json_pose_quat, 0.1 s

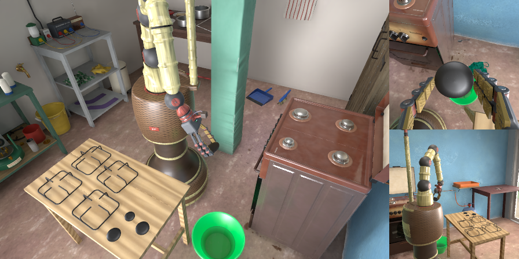R 386 370 873, 3 55 -84, 100 -6 0, 79. Base. Camera 1149 521 1658, -72 -21 -66, -24 97 -4
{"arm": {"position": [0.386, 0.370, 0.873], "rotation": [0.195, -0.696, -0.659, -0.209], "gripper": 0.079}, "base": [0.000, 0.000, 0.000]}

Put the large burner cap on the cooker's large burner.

{"arm": {"position": [0.349, 0.405, 0.896], "rotation": [0.243, -0.643, -0.692, -0.219], "gripper": 0.074}}
